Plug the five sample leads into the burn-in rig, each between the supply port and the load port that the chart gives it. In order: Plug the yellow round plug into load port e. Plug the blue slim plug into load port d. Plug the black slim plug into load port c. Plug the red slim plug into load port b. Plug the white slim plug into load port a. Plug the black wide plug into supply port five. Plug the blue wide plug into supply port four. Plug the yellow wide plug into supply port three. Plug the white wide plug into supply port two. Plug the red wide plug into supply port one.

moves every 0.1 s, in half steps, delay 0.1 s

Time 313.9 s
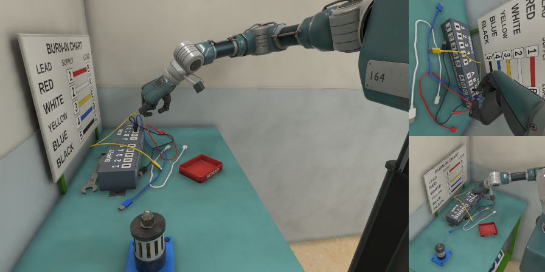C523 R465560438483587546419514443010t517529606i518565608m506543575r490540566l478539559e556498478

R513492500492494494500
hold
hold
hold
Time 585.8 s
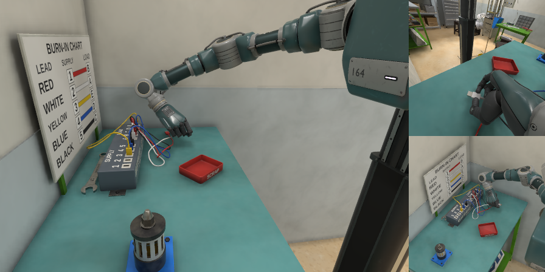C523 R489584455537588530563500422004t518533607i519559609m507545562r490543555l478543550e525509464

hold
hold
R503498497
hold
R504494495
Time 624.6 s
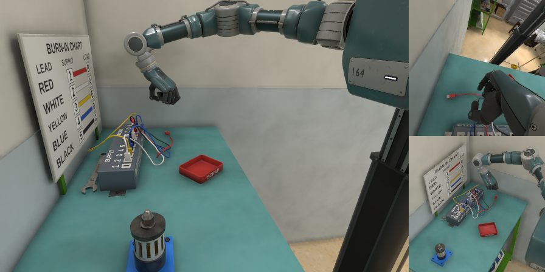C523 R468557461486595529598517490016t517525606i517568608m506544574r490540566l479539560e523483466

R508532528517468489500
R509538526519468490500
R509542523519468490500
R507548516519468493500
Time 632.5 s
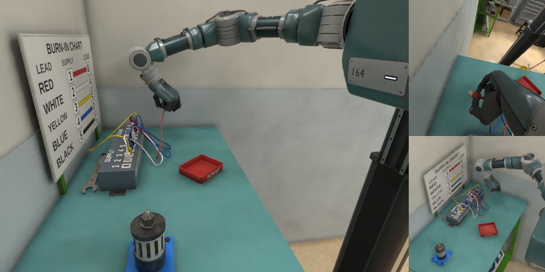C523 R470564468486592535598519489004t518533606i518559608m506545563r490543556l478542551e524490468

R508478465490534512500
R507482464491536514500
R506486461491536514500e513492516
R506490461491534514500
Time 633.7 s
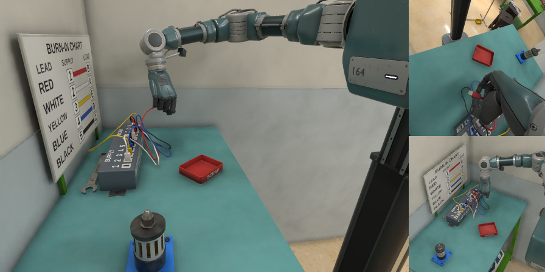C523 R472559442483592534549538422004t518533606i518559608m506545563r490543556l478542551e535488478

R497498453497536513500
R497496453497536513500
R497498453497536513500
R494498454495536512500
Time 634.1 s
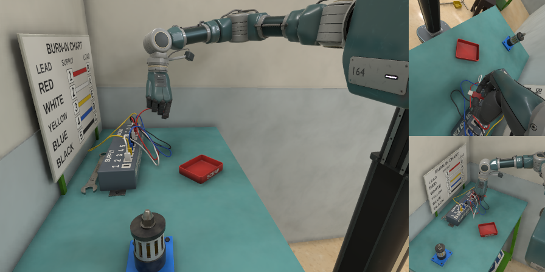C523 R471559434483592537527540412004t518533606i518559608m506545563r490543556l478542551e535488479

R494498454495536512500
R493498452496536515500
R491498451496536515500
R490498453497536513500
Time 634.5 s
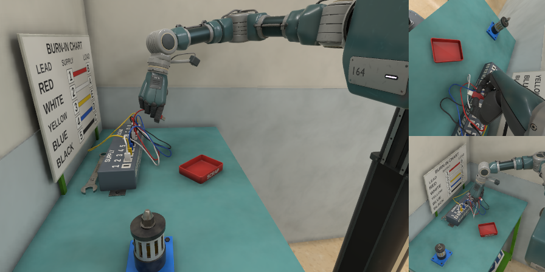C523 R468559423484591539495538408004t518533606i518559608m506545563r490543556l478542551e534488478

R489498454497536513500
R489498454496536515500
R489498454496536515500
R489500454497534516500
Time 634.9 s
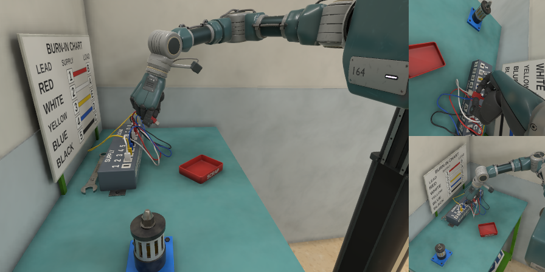C523 R465559414486590541467534412004t518533606i518559608m506545563r490543556l478542551e531489475

R488500456498534514500
R488502456498536514500
R486502457499536517500
R488504458499536517500
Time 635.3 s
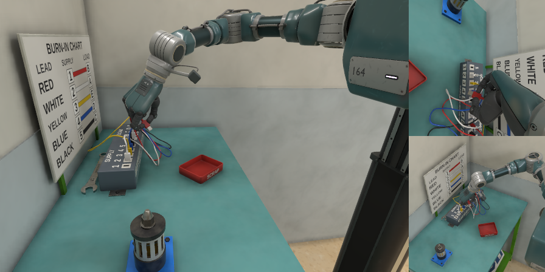C523 R462559406486589543445529421004t518533606i518559608m506545563r490543556l478542551e527489471

R489504460500534516500
R488508461503534515500e462482452
R487510463503534515500e461480447
R488508464503536518500i502491495
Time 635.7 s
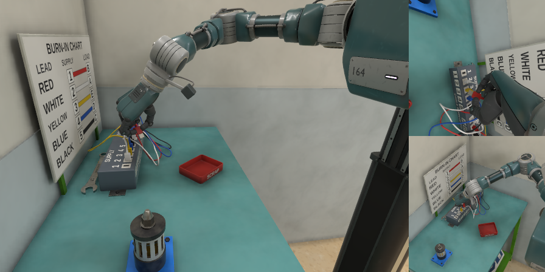C523 R459561399487587547425522438004t518533606i518559608m506545563r490543556l478542551e521489463

R491514467504536517500t501506497i502492495
R490514468506536515500t501507497i502491494
R492518472506534515500i501492495
R495520475507534516500
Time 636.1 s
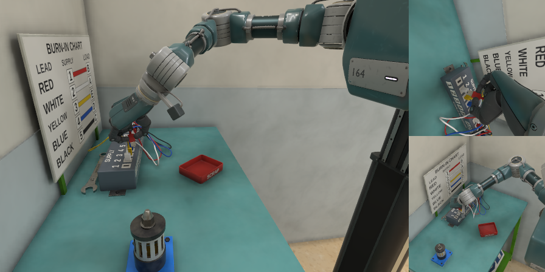C523 R456563392490585552409513460004t519533606i519559608m506545563r490543556l478542551e514491451

R497522482508532515500
R499522486508526512500i502491495
R502526494505516507500i502492496
R501528498503508503500
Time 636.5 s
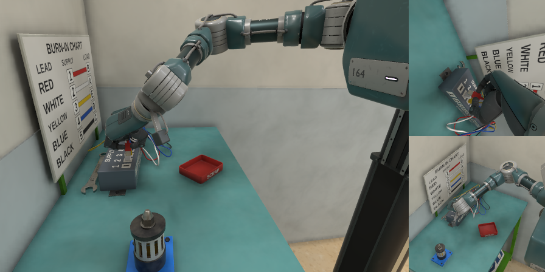C523 R455568389493581558402505481004t519533606i519559608m506545563r490543556l478542551e509496440

R503520500i501492495
hold
hold
hold
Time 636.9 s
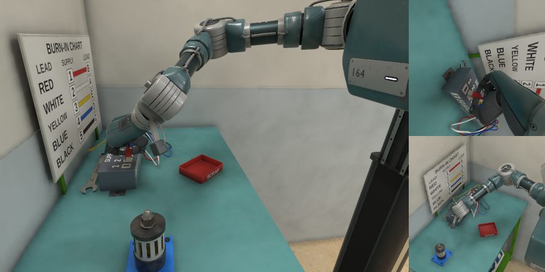C523 R456571389494580559402505483004t519533606i519559608m506545563r490543556l478542551e509499437

R498500496501498498500t500506498
R494504495i501493496
R495506493501498496500t500505498
R498508493
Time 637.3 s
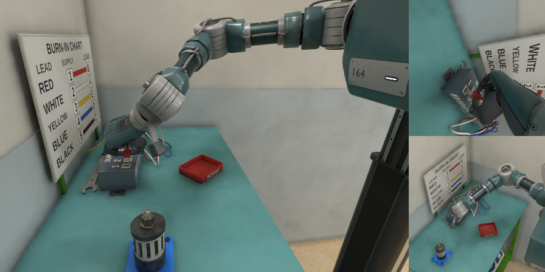C523 R454572389494580560402507482004t519533607i518559608m506545563r490543556l478542551e509499436

R499506494501500498500
R500504497
hold
hold
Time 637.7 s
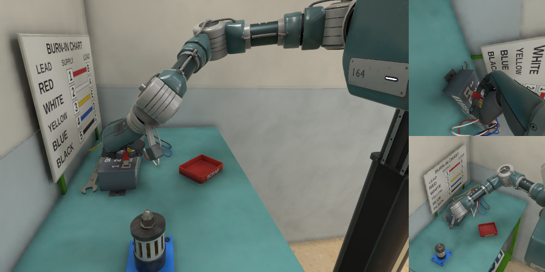C523 R454573388495580560402508482004t519533607i518559608m506545563r490543556l478542551e509500435

hold
R503500497
hold
R504500498
R503500500
R503502500e498496496
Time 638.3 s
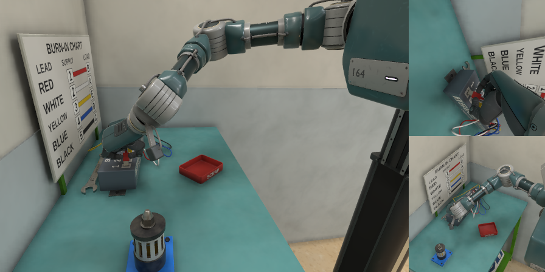C523 R454574388495580560402508482004t519533607i518559608m506545563r490543556l478542551e509500435

hold
R503500497
hold
hold
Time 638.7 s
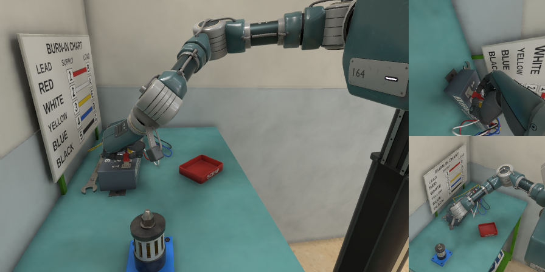C523 R454574388495580560402508482004t519533607i518559608m506545563r490543556l478542551e508499435

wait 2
R501500498
hold
R503502500
hold
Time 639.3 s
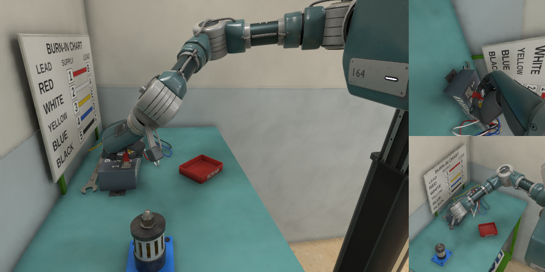C523 R454574388495580560402508482004t519533606i518559608m506545563r490543556l478542551e508500435

hold
Rt500506498
Rt500507497i502491495
Rt500509496i502490494
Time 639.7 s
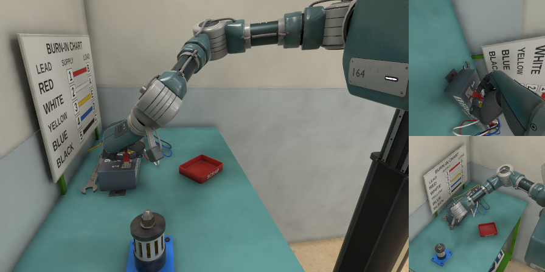C523 R454574388495580560402508482004t519533606i518559608m506545563r490543556l478542551e508500435

Rt500510496i502489494
Rt500511495i502488493
R501500498501500498500t501513494i503487492
R503500497506500499500i503486491
R503500497513500500500
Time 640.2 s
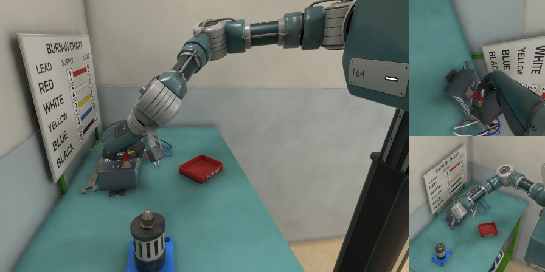C523 R454574388495580560402508482004t518533606i518559608m506545563r490543556l478542551e508500435

R504500495517500501500
R504500493522500502500
R504502493523500504500
R504502493523498504500
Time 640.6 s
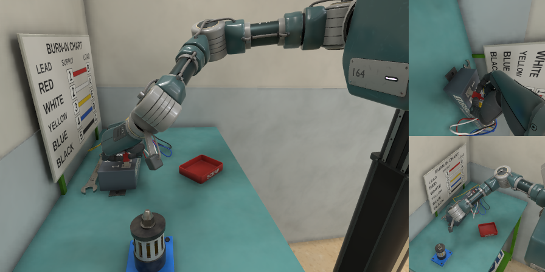C523 R454574388495573568402509483004t518533606i519559607m506545563r490543556l478542551e507500429

R504502493522498502500
R505504491522500502500
R506504492520500504500
R505504494520500504500
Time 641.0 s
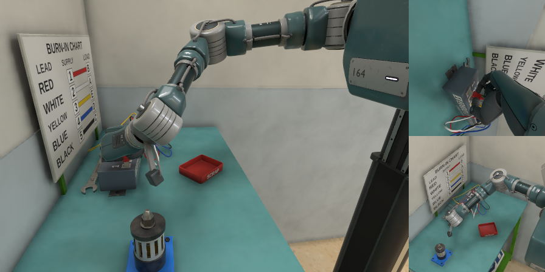C523 R454573387493560580402509484004t518533607i519559607m506545563r490543556l478542551e506502420

R504504495516500503500
R504504495510500501500
hold
hold
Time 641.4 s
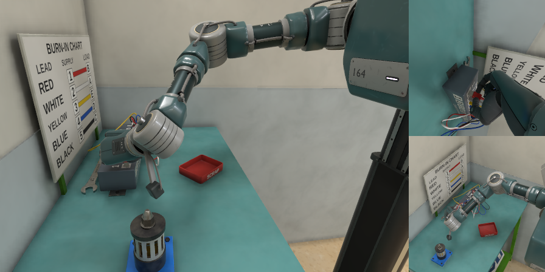C523 R454573387492552585401509485004t518533607i519559607m506545563r490543556l478542551e506503417

R504502498
R504498498i502487492
R504496498497500500500
R502494501490500499500t502512495i502488493e500488518
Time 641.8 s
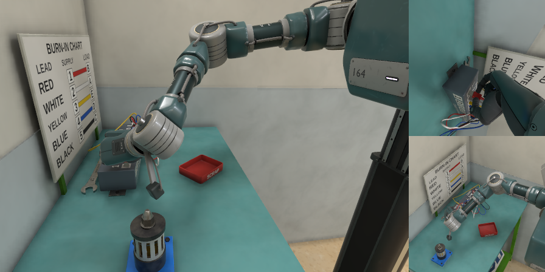C523 R454573386492552585402509485004t518533607i518559607m506545563r490543556l478542551e506503417

R502492504480500499500t502508497i502491495
R502492507476500498500t501505498i501494497
R503496505473500495500
R502498504473500495500
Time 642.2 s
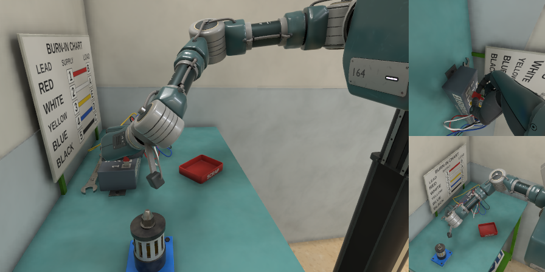C523 R454573387493564577402508484004t519533607i519559608m506545563r490543556l478542551e507500425

R502498504474500497500t500505498
R502498504480500496500
R502500501488500498500
hold
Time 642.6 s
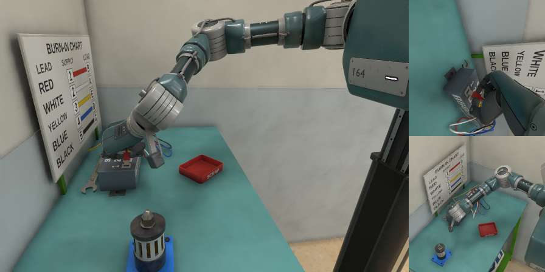C523 R454573388495576565402509482004t519533607i518559608m506545563r490543556l478542551e508500432

hold
R503498500
hold
hold
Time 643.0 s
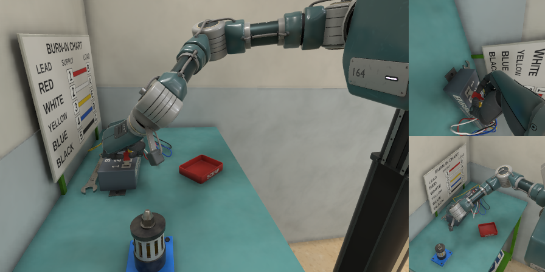C523 R454573388495576564402509482004t519533607i518559608m506545563r490543556l478542551e508500433

hold
R503500500
R503502500
hold
R503502500
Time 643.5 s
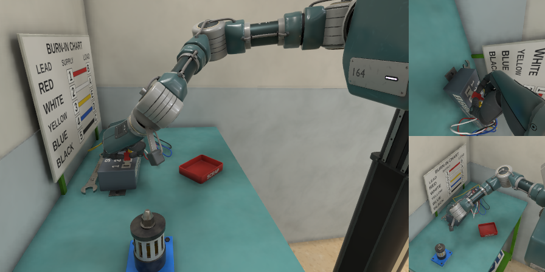C523 R454574388495576564402508482004t519533607i518559608m506545563r490543556l478542551e508500433

hold
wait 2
R501500498
hold
hold
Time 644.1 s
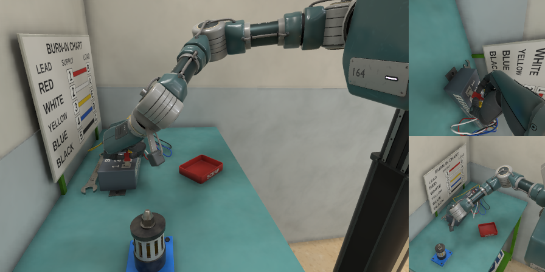C523 R454574388495576564402508482004t519533607i518559608m506545563r490543556l478542551e508500433

hold
R501498498
R501496498
R500496497
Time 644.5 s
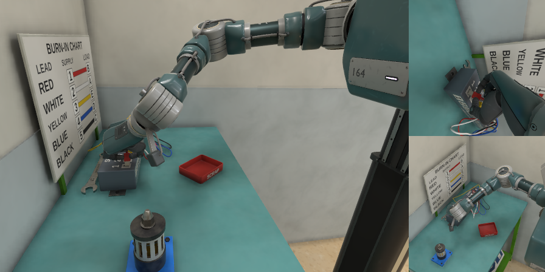C523 R454574388495576564402509482004t518533607i518559608m506545563r490543556l478542551e508500433

Re498494496
R500498497
hold
R501500498
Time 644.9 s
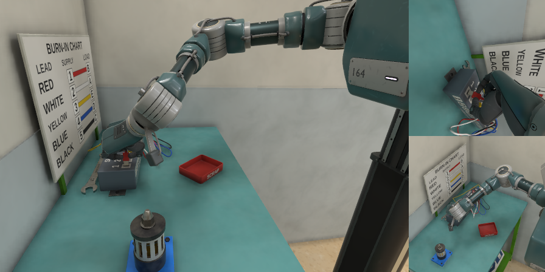C523 R454574388495576564402508482004t518533607i518559608m506545563r490543556l478542551e508499432

hold
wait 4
R501502498
hold
R503502500
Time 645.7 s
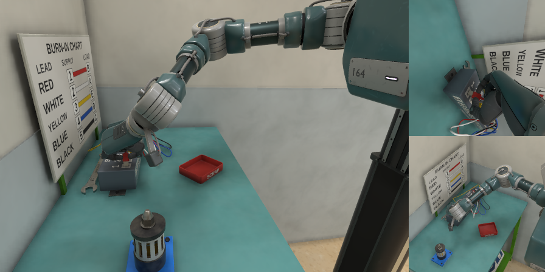C523 R454574388495576564402508482004t518533607i518559608m506545563r490543556l478542551e508500432

hold
hold
hold
hold
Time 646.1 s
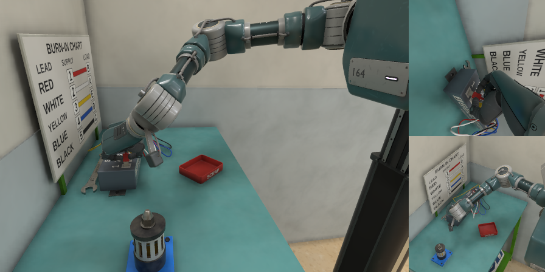C523 R454574388495576564402508482004t518533607i518559608m506545563r490543556l478542551e508500432

R501500498503498500500
R501500498507496501500t500506498i501493496
R503500497512498502500t500507497
R504500495517500501500t500506497
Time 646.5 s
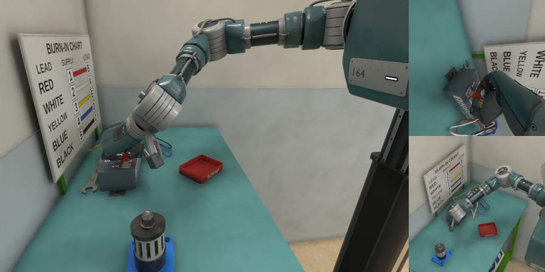C523 R453574388493574567402509481004t518533607i518559608m506545563r490543556l478542551e508500431

R504500493522500502500
R504500493520500504500t501507497
R505502494520500504500
R505502494522500502500t502508497i502491495
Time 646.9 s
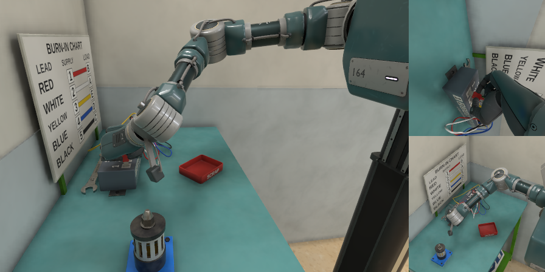C523 R454574388492563577402509482004t518533607i518559608m506545563r490543556l478542551e507501424

R505502494522500502500t501510496i502490494
R505502494517500504500t501511495i502489493
R505502494513500503500t502512494i503488492
R504502495510500501500t502514493i503486491
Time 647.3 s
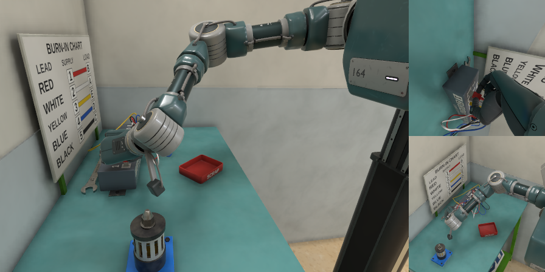C523 R454573387491553584402509484004t518533607i518559608m506545563r490543556l478542551e506502418

hold
Rt502512494
hold
hold
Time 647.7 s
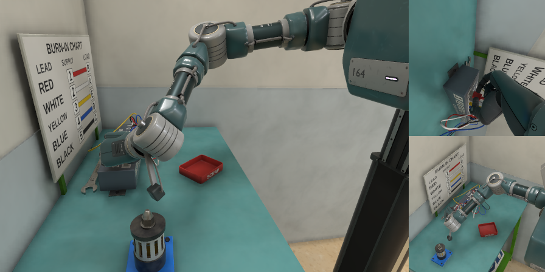C523 R454573387491551586402509484003t518534606i519559608m506545563r490543556l478542551e506503416

hold
R503504500t502515492i502484489
R504506498t503517491i503482488
R504508498
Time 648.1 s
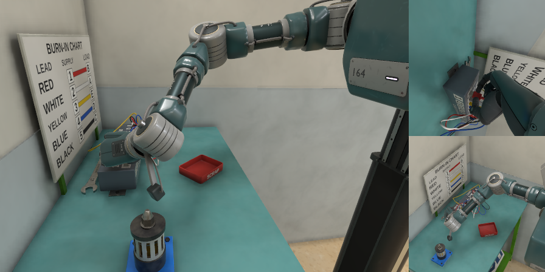C523 R454574387491551586402509484003t518534606i520559608m506545563r490543556l478542551e506503416

R507510498
R504510498
R504510498
hold
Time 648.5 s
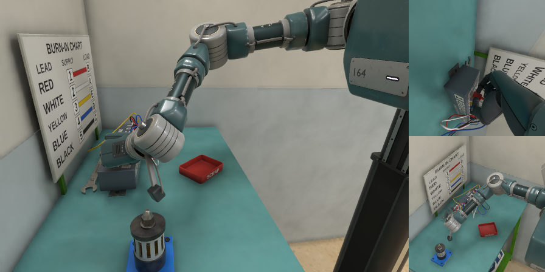C523 R454574387491551586402509484004t518533607i518559607m506545563r490543556l478542551e506504416

hold
hold
R506504499t502509496i502490495
R506502499t500499500i500499500e500494497
R503500500i500501500
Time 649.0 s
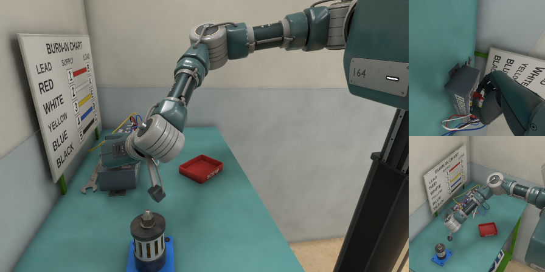C523 R454574387490551586402509484004t518533607i518559607m506545563r490543556l478542551e506504416

Rt500498500i500502500
R503494500t500498500i500502500
R504484501
R504474501
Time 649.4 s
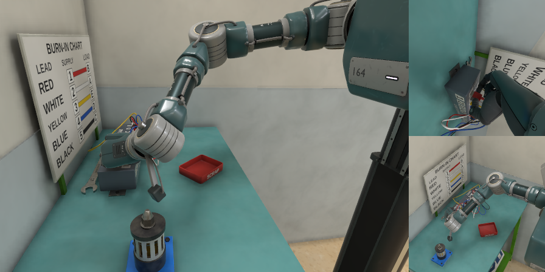C523 R454574387491551586402510484007t518531607i518562608m506545563r490543556l478542551e506503416

R504470498
R503480500t500501500
R503492500i500501500m500500501r500499501l500500501
Rm500499505r500498504l500498504
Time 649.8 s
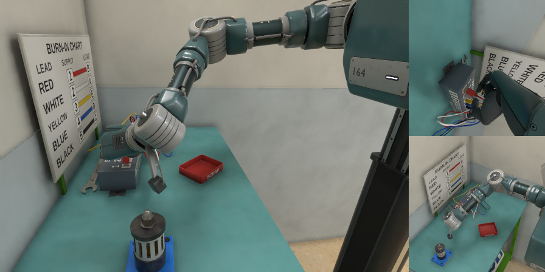C523 R454569387491551586402510484008t518530607i518562608m506545563r490543556l478542551e506500417

Rm500498507l501497504
Rm500499507r500499506l500499504
Rm500500506r500499505l500500502
Rm500501504r500499504l500500502
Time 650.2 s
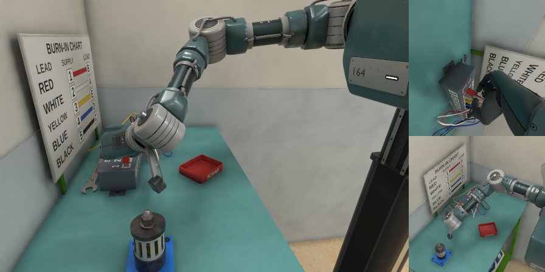C523 R454569387491551586402510484007t518531607i518563608m506543570r490541561l478540555e506500418

Rr500500502
Rr500500502l501500502
Rt500505500i500495500m500500501r500500502l501500503
hold
Ri500495500
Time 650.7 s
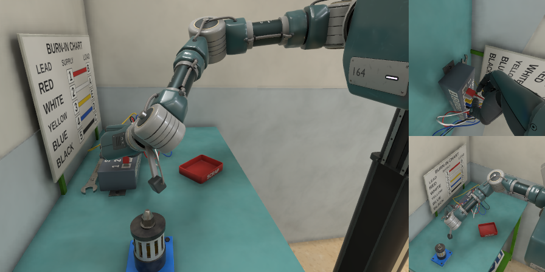C523 R454569387491551586402510484006t518532607i518562608m506544574r490540565l479539558e506500418

Ri501495500
Ri501495500
Rt500501500i501495500
Rt500502499i501495499
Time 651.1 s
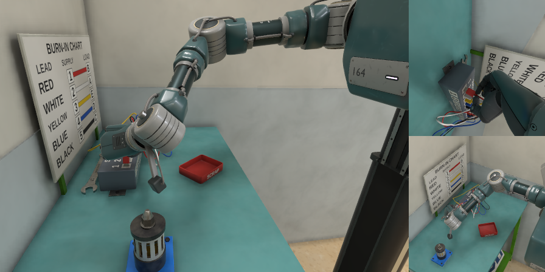C523 R454569387491551586402509484000t518536607i519556608m506544574r490540566l479539559e506500418

Rt500503500i501495499
Rt500504500i501495499
R501502498i500495499
R500504500t500505499i500495498
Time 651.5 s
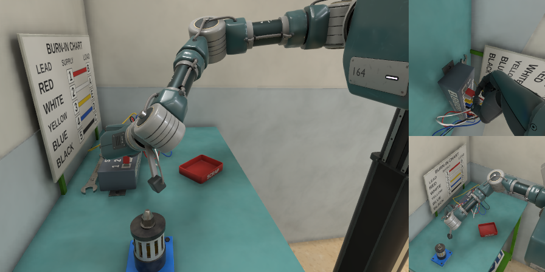C523 R454569387491551586402509484000t518538607i520552609m506544574r490540566l479539559e506500418

R501506498t500502498i500498498
R503506500t501507496i501494496m500500499r500500499l500500499
R504508498t502511493i503490493m500500497r500500497l500500497
R506510499t502514491i503487491
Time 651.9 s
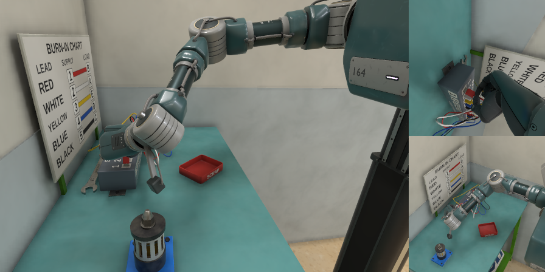C523 R454570387491551586402509484000t517539607i519551608m506544574r490540566l479539559e506500417

R506512499m500500497r500500497
Rm500500497r500500497l501501498
R506514499m500500497l501501498
R506516499m500500497r500500497l501501498
